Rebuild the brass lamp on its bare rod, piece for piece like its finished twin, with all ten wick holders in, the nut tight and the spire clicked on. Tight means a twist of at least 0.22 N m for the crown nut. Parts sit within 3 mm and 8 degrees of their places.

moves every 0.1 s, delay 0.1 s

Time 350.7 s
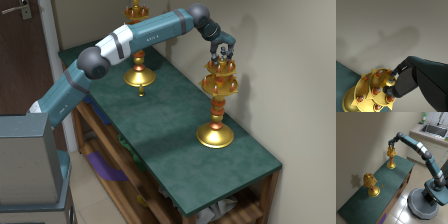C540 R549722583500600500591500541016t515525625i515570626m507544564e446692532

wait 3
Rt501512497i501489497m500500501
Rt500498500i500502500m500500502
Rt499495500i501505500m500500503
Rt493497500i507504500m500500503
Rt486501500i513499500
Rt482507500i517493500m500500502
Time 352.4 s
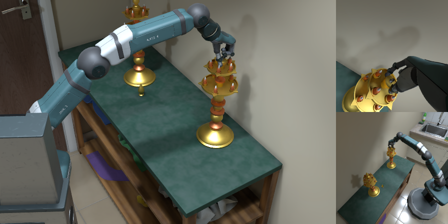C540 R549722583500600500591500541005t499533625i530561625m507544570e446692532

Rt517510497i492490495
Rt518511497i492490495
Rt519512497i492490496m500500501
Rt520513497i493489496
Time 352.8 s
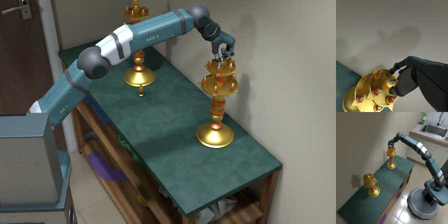C540 R549723584500600500591500542008t498531623i524563625m507544570e446692532

Rt521514497
Rt515496502i495506501
Rt514494502i497509501
Rt511494501i498509500
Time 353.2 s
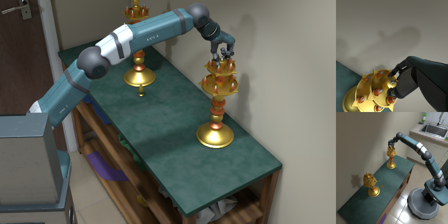C540 R548722584500600500591500542015t507525624i518567625m506544571e446692533

Rt499497500i503504500
Rt491500500i510500500
Rt485506500i515494500
Rt485509499i514491500
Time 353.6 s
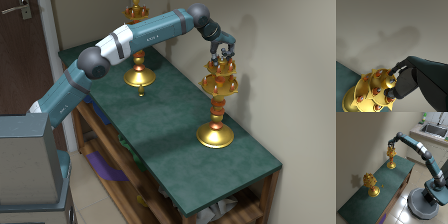C540 R549722583500600500591500541021t507522625i524573626m506544571e446692532

Rt492510500i507491500
Rt503513500i498488499
Rt512516500i492485497
Rt513516499i491485495
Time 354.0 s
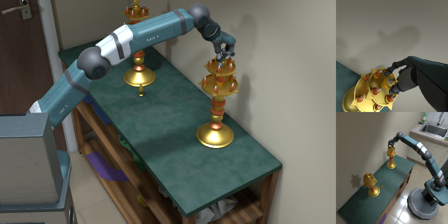C540 R549722583500600500591500541005t497533625i532561625m506544571e446692532

Rt514510500i493489496
Ri493489496
Rt514510499
Rt515510498i493489495
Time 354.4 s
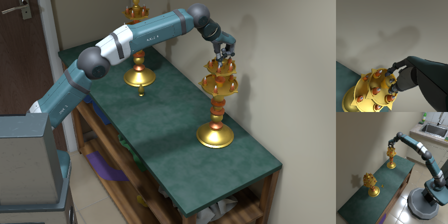C540 R549722583500600500591500541005t499533625i530561626m506544571e446692532

Rt516510498i493490495
Rt517511497i493490495
Ri493490496
Rt517512497
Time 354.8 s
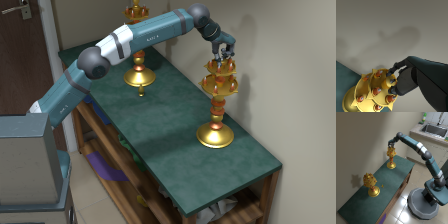C540 R549723583500600500591500541008t500531624i526563625m506544571e446692532

Ri495489496
Rt511509499i497493498
Rt508499501i500503500
Rt506493502i501509501
Rt507493501i500508500
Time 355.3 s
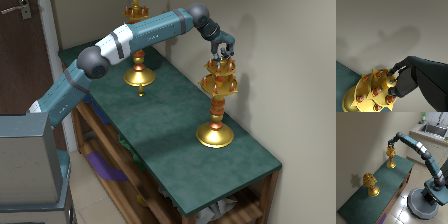C540 R549723584500600500591500542010t500529623i523564625m506544571e446692532

Rt506495500i497506500
Rt507497500i494503500
Rt507498500i493502500
Rt499500500i501500500
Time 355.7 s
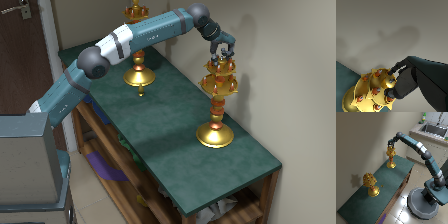C540 R549722583500600500591500541022t509522624i520573625m506544571e446692532

Rt500499500i500499500m500500502
Rt502499500i498500500m500499503
Rm500499503
Rt504499500i497500500
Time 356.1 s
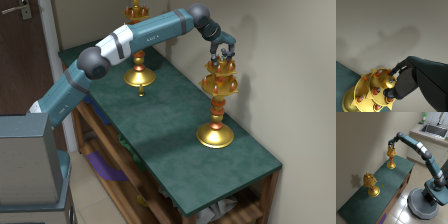C540 R549722583500600500591500541023t512521624i518574625m506544572e446692532

hold
Rt501501500i500499500
Ri500499500
R499497501
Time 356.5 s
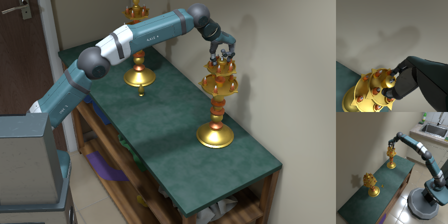C540 R549722583500600500591500541024t515520624i515574625m506543574e446692532

R498487504
R495480509501499500500
R489483518502499500500
R482493527503499500500
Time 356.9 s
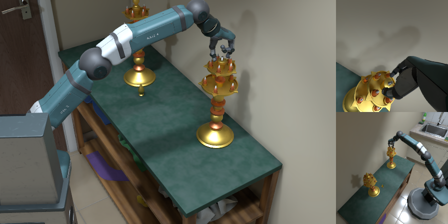C540 R548719584500600500591500541022t515521625i515573625m506543574e447693533

R475504536504498501500
R471514539504498501500
R468522539505499501500
R466526536505499502500
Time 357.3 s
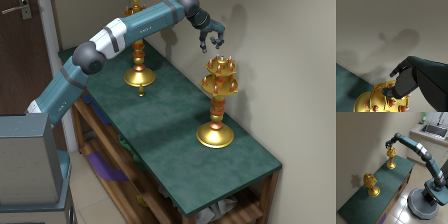C540 R540718596499600505590499543022t515521624i515573625m506543574e441689536

R464529533505499502500
R464532530505499502500
R463533527505500502500
R463534525505500502500
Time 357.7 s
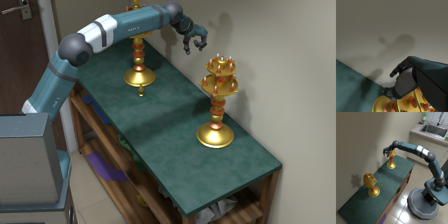C540 R524731612496599513589498545022t515521624i515573625m506543574e431683537

R463536524505500502500
R463536523505499502500
R463536523505499503500
R463537522505499503500
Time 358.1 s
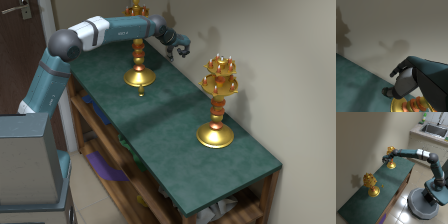C540 R509746622493598520589497545022t515521624i515573625m506543574e424679537

R463537521505499503500
R463537521505499503500
R463538521504499503500
R464538521504499504500
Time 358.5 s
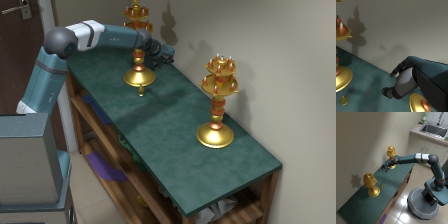C540 R494761631489596527589497546022t515521624i515573625m506543574e421679541

R464538521504499504500
R464538521505499503500
R466539520504499503500
R471536517503499503500
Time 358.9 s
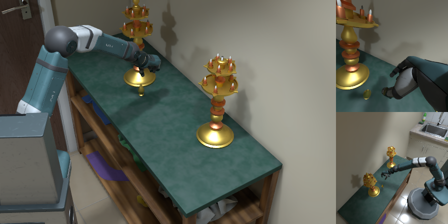C540 R479778640484593532588499548022t515521624i515573625m506543574e420682547

R480530513503499502500
R488521509
R494511504
hold
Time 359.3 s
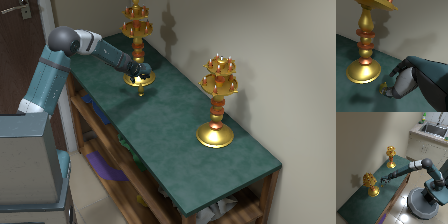C540 R470790646481591536587499549022t515521624i515573625m506543574e420687554

hold
hold
R502505503t500495500i500505500
R504511505
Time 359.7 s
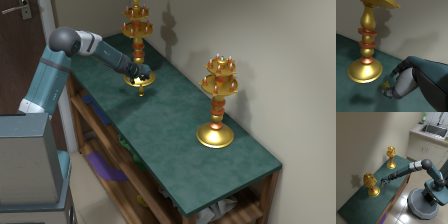C540 R470791646481591536587499549022t515521625i515573625m506543574e420687554

R505519506
R504522506
R503523504
R502521502
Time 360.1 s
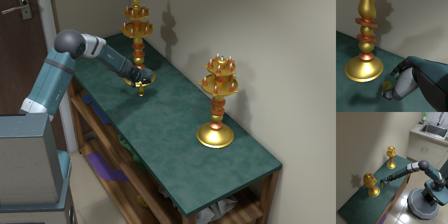C540 R471799649480591536587500549029t515516624i515578625m506543574e423692558

R501516500
R500511500
hold
hold
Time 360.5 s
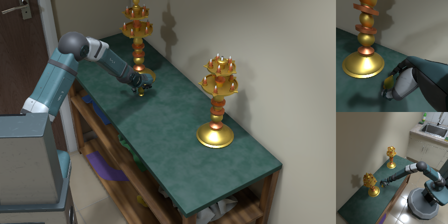C540 R472805649481591536587500549029t515516624i515578625m506543574e425696562

hold
Rt500507500i500494500
Rt500513500i500488500
Rt500513500i500488500
Rt500512500i500487500
